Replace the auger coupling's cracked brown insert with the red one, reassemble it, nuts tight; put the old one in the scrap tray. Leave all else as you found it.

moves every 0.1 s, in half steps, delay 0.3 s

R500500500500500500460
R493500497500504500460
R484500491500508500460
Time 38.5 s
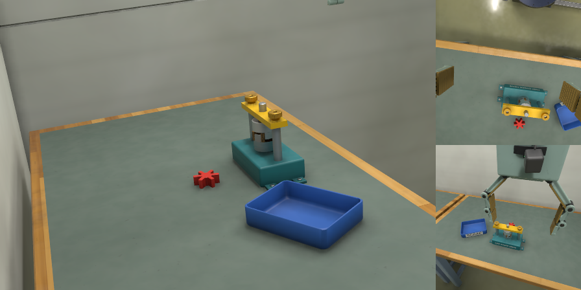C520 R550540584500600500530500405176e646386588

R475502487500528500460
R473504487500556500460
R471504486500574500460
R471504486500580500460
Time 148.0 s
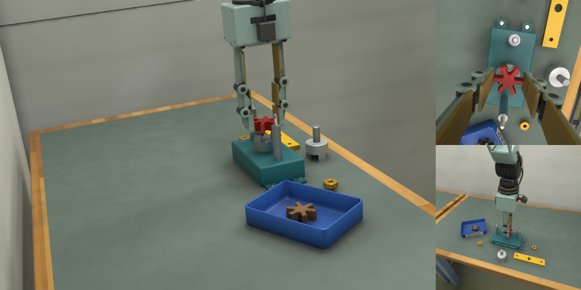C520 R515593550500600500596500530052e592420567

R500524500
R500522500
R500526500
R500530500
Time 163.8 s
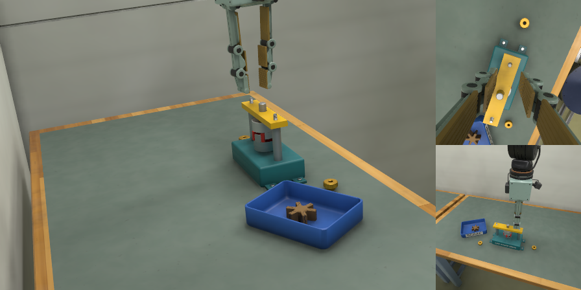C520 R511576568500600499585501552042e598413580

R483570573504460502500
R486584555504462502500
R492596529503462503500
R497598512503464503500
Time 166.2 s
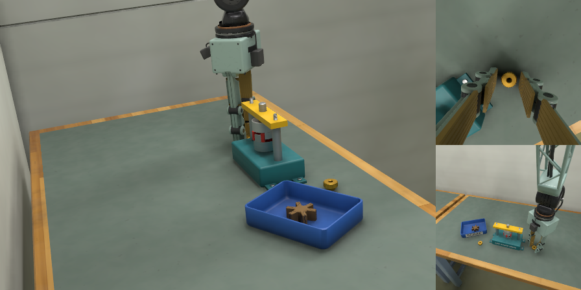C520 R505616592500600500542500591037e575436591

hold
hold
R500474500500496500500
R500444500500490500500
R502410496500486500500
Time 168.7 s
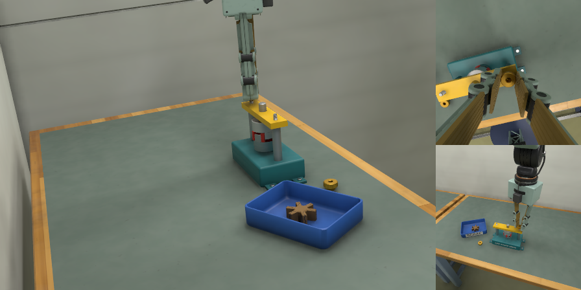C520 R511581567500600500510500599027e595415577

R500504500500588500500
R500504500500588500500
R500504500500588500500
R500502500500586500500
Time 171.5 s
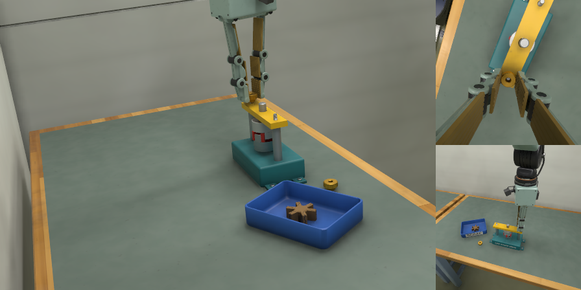C520 R510582567500600500408501462027e595416577

R500502500500586500500
R500502500500588500500
R500502500500588500500
R500502500500588500500
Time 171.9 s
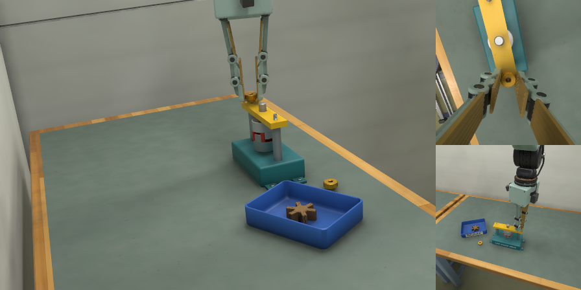C520 R510582567500600500403500523027e595416577

R500502500499586502500
R500502500500586500500
R500502500500564500500
R500502500500532500500
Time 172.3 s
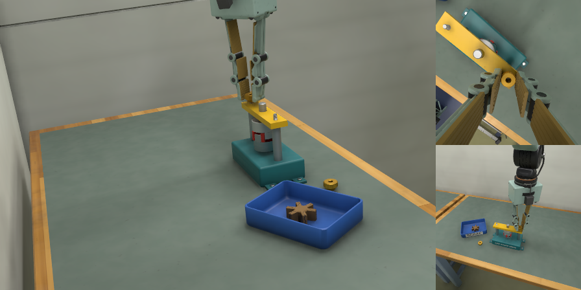C520 R510582567500600500435500576027e595416577

hold
hold
R500502500500498500510
R500504500500498500507
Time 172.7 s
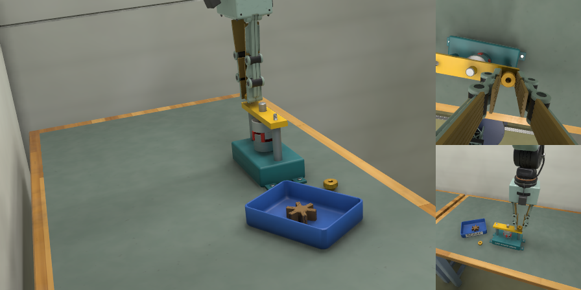C520 R510582567500600500467500594027e595416577

hold
R500502500500500500500
hold
R500498500500478500500
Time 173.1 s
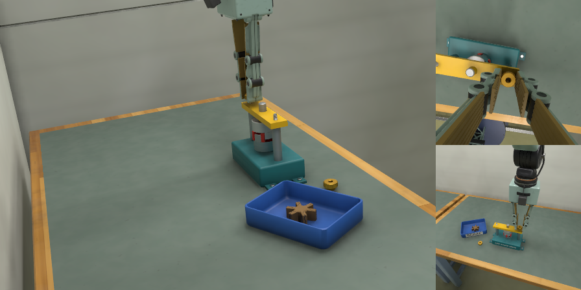C520 R510582567500600500466500594034e595416577

R500498500500444500500
R500498500500420500500
R500498500500414500500
R500500500500412500500
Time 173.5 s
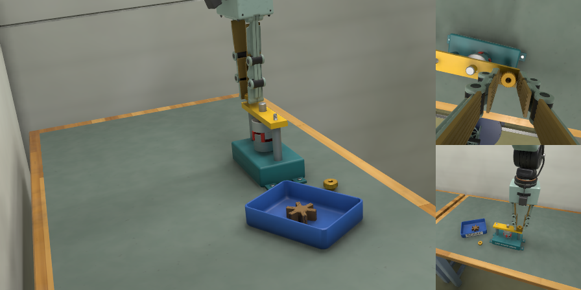C520 R510582567500600500451500587034e595416577

R500500500500412500500
R500498500500414500500
R500500500500414500500
R500500500500414500500
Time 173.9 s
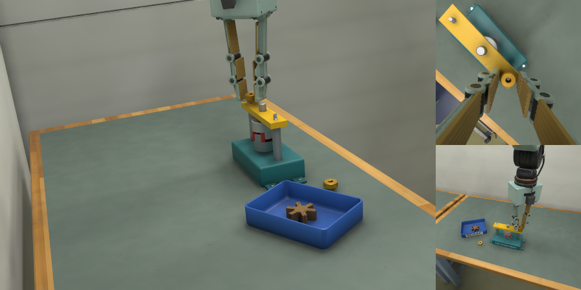C520 R511582567500600500409500542034e595416577

R500500500500412500500
R500500500500412500500
R500500500500414500500
R500500500500414500500
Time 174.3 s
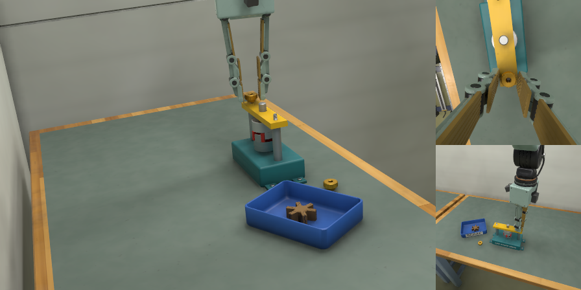C520 R510582567500600500402500481034e595416577

R500500500500414500500
R500500500500414500500
R500500500500414500500
R500500500500412500500
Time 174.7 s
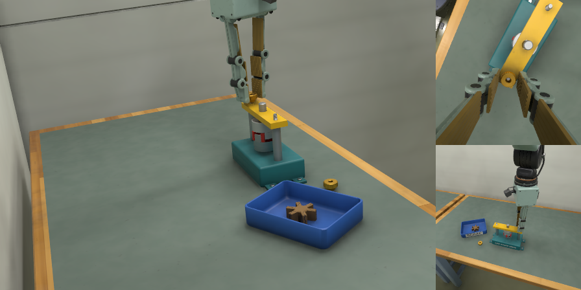C520 R510582567500600500432500427034e595416577

R500500500500412500500
R500500500500414500500
R500500500500414500500
R500500500500414500500
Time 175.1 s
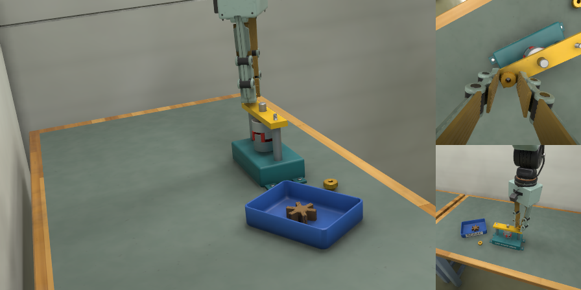C520 R511582567500600500488500401034e595416577

R500500500500412500500
R500500500500412500500
R500500500500412500500
R500500500500414500500
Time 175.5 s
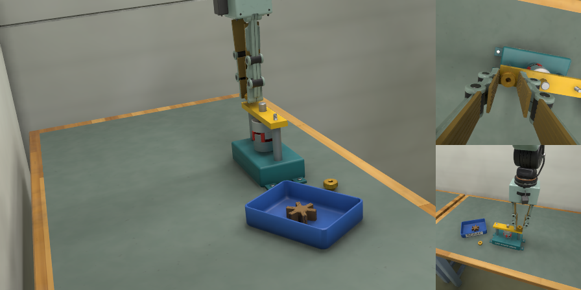C520 R510582567500600500548500412034e595416577

R500500500500414500500
R500500500500414500500
R500500500500414500500
R500500500500414500500
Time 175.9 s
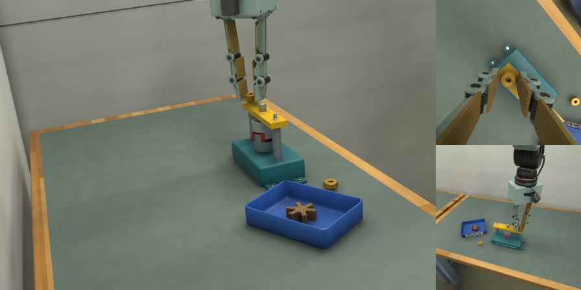C520 R510582567500600500590500457034e595416577

R500502500500414500500
R500500500499412502500
R500500500499414502500
R502498501500414500500
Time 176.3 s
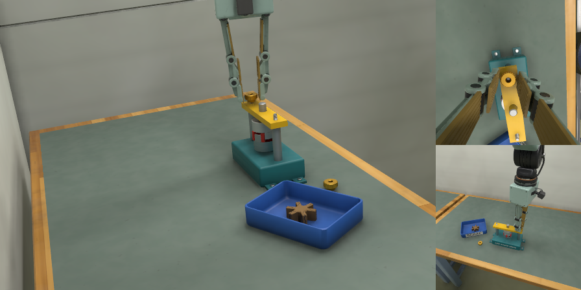C520 R510582567500600500598500517034e595416577

R500500500500414500500
R500500500500412500500
R499500502500412500500
R500500500500414500500
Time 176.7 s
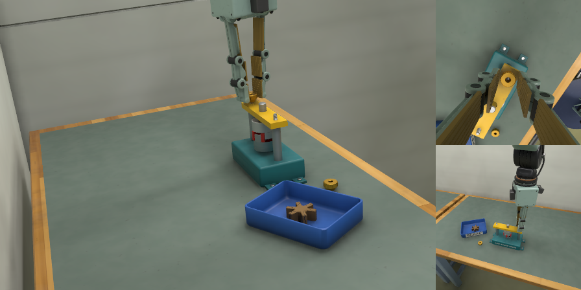C520 R511582567500600500570500572034e595416577

R500500500500424500484
R500500500500454500500
hold
hold
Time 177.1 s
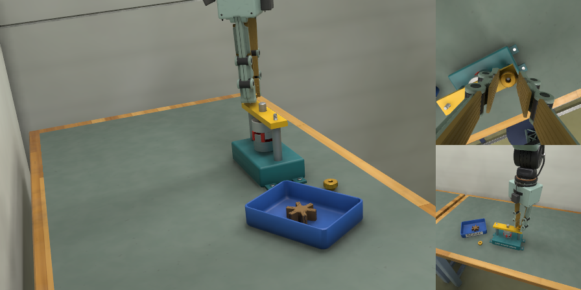C520 R511582567500600500517500599034e595416577

hold
hold
R500500500500512500500
R500500500500542500500
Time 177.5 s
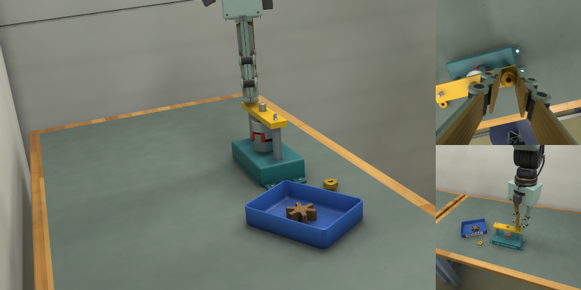C520 R510582567500600500510500600027e595416577

R500500500500572500500
R500500500500584500500
R500500500500586500500
R500500500500586500500
